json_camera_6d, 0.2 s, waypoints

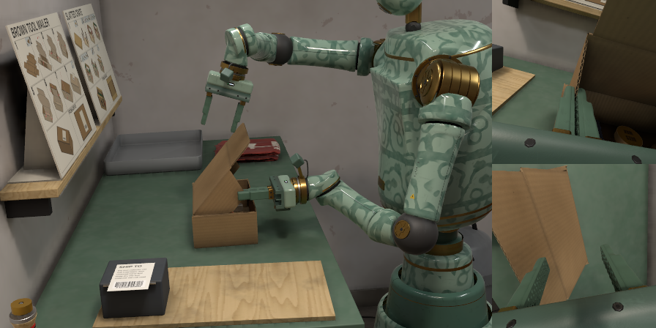R -68 -102 1668, -27 93 25, -96 -24 -13, 66. L -8 74 1602, -99 8 -8, -10 -29 95, 2. Base. Camera 641, -5 -96 -28
{"right": {"position": [-0.068, -0.102, 1.668], "rotation": [0.063, 0.276, -0.959, -0.961, -0.243, -0.133], "gripper": 0.066}, "left": {"position": [-0.008, 0.074, 1.602], "rotation": [-0.054, -0.953, -0.297, -0.097, -0.291, 0.952], "gripper": 0.002}, "base": [0.000, 0.000, 0.000]}

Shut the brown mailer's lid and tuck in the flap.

{"right": {"position": [-0.048, -0.086, 1.666], "rotation": [0.071, 0.275, -0.959, -0.961, -0.240, -0.140], "gripper": 0.066}, "left": {"position": [-0.009, 0.075, 1.602], "rotation": [-0.060, -0.953, -0.297, -0.098, -0.290, 0.952], "gripper": 0.003}, "base": [0.000, 0.000, 0.000]}
